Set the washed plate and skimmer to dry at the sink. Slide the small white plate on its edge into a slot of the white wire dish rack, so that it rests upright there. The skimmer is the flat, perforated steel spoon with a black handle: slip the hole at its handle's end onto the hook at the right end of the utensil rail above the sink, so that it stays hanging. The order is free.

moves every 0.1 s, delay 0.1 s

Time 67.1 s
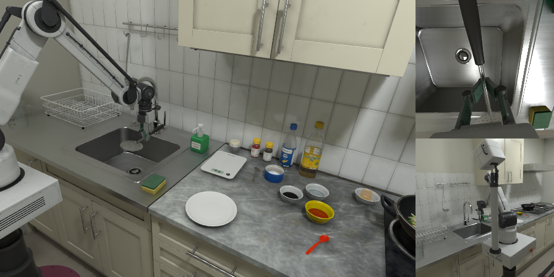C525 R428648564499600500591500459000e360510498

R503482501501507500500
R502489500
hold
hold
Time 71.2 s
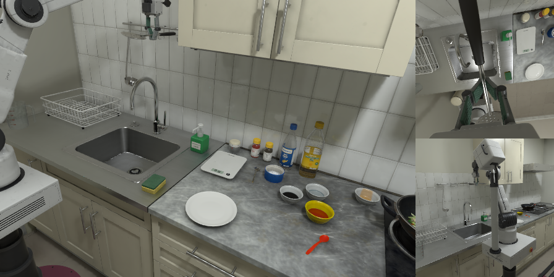C525 R437530578500600500588500452000e351504492

R502502505500500497500
R502502507500501495500
R502503507500501494500
R502503507501501494500
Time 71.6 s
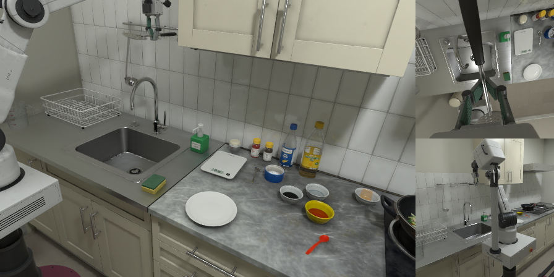C525 R439531580505600498587494451000e351504493

R502503507501500494500
R502503507501500495500
R502503507500500495500
R502504507500501495500
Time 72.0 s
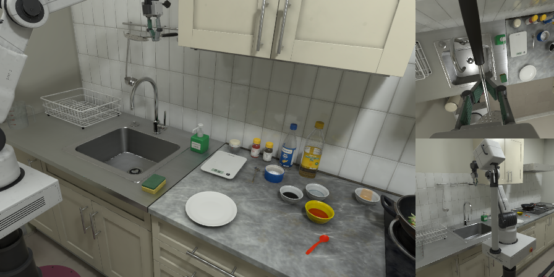C525 R440532582510599496587489451000e351504494

R502504507501501495500
R502504506501501495500
R501503505501500496500
R501502503500500497500
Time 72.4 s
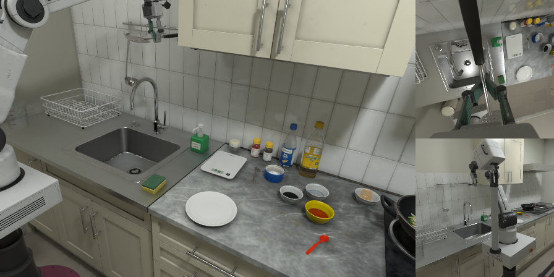C525 R441533584516599495586484451000e350504495

hold
hold
R500500500
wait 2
R500501500
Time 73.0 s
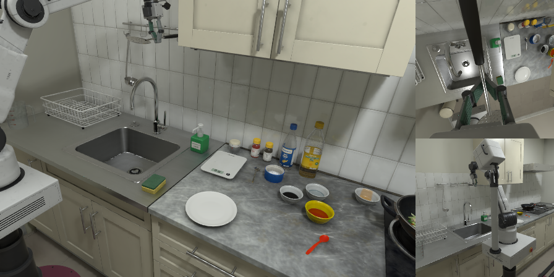C525 R442534584517598494585483451000e350505495

R500502500
R500503500
R500504500
R500506500501501500500
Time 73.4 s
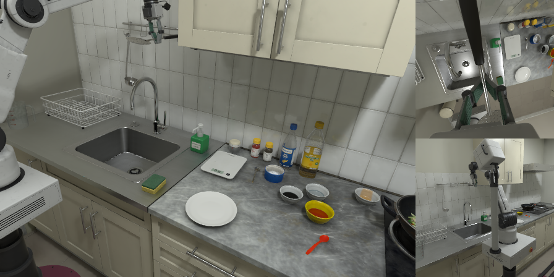C525 R442534584517598494585483451000e350504495

R500507500
R499507500502500500500
R499507500
R499508500502500500500
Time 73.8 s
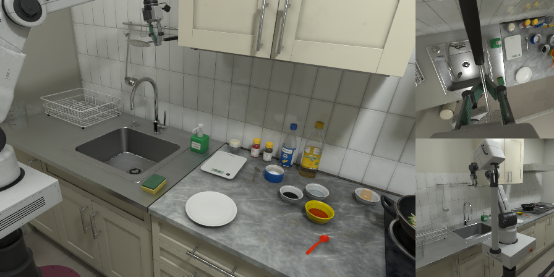C525 R442537584517598496585483450000e348503493

R500509500502500500500
R500508501503500499500
R500507501
R499505500502500500500
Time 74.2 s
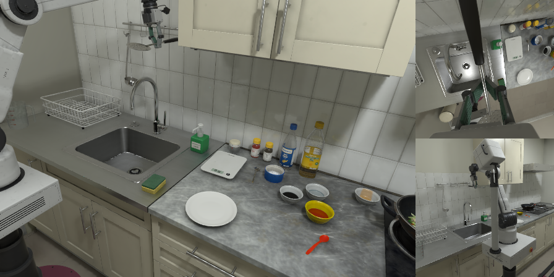C525 R442540584519598498585482450000e347502492

R499503500
R500502500501500500500
hold
hold
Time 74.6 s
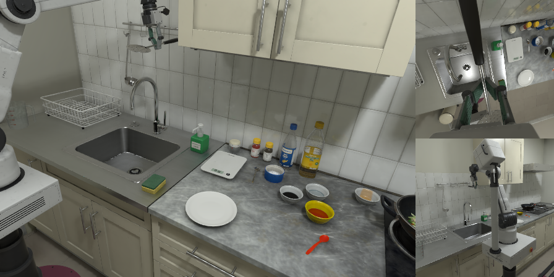C525 R442541584519598499585483450000e346501491

hold
R500503501503500500500
R500507502506500499500
R501514503511500498500
R501520505515500498500
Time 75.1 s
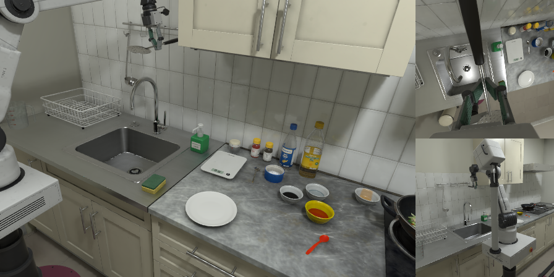C525 R442542585521598502584483449000e344500488

R501526507519500498500
R501529510521500498500
R501530512522499499500
R502529515523498500500
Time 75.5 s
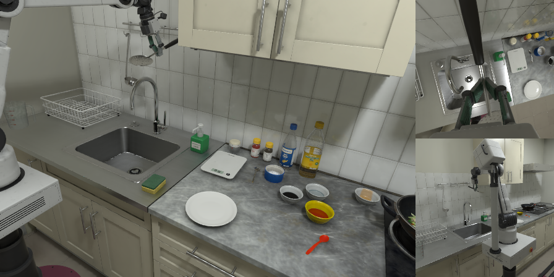C525 R443551587531593520583484446000e337495479

R502529517523498501500
R502527519524497501500
R502526520524497501500
R503525522523497501500
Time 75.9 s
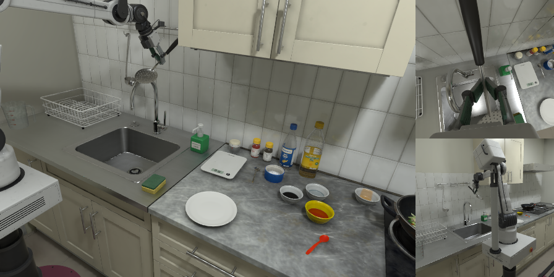C525 R446561592538582542583490445000e333494474

R503523523523497501500
R503522526523496501500
R503520527523496500500
R504518527523496500500
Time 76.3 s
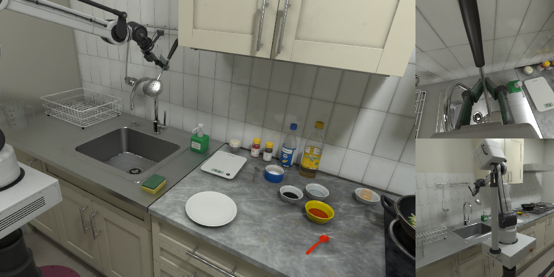C525 R450569600543563565585496447000e336494475

R504516528522496500500
R503514528522496500500
R503512528521496499500
R503510528520496499500
